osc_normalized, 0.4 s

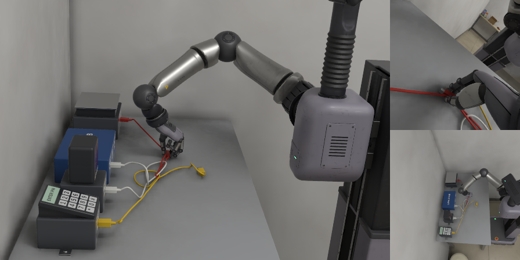R 438 -225 17, 13 -21 -97, -99 7 -15, 6, tips 12 28 105, 21 45 106, 5 47 105, -8 36 46. Base. Camera 495 1254 649, -8 -93 -35, -100 6 6

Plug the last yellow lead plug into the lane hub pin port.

[0.000, 0.000, 0.000, 0.000, 0.000, 0.000, 0.73, -0.006, -0.136, 0.030, 0.012, 0.123, 0.018, 0.004, 0.096, 0.023, 0.000, -0.011, 0.049, 0.000, 0.000, 0.000]
